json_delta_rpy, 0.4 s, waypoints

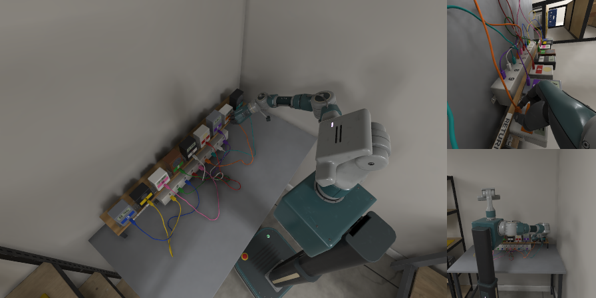R 684 -189 122, 67 20 -71, -28 96 1, 2, tips 16 34 124, 16 56 126, 7 45 63, -10 43 56, -22 42 51. Base. Camera 30 368 1119, 44 -33 -83, -60 -80 0

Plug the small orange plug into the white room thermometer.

{"arm": {"position": {"x": 9.7, "y": -1.8, "z": 1.8}, "rotation": {"roll": 0.0, "pitch": -0.3, "yaw": -0.4}, "grip": 0.00, "thumb": {"thumb_x": 5.3, "thumb_y": 31.7, "thumb_z": -14.9}, "index": {"index_x": 6.5, "index_y": -30.9, "index_z": -16.8}, "middle": {"middle_x": 0.0, "middle_y": 0.0, "middle_z": -0.1}, "ring": {"ring_x": -0.1, "ring_y": 0.2, "ring_z": 0.1}, "little": {"little_x": 0.3, "little_y": 0.1, "little_z": 0.1}}, "base": {"forward": -0.2, "left": 0.0, "turn_left": 0.0}}
